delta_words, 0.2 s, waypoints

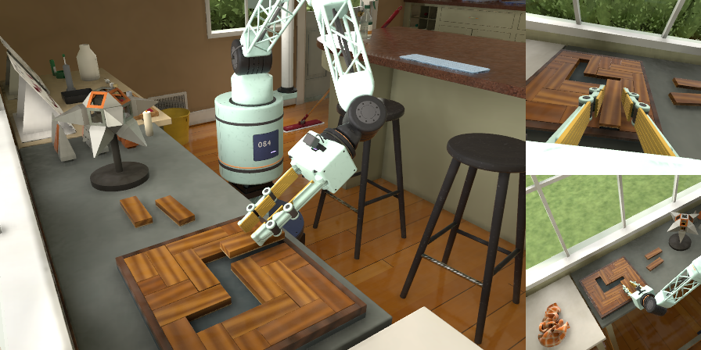R -22 502 778, -71 54 -44, -53 0 85, 43. Base. Camera 581, -1 44 90, 100 2 0

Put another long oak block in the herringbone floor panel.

R down 3 tipaway 0 close 9 B499500500
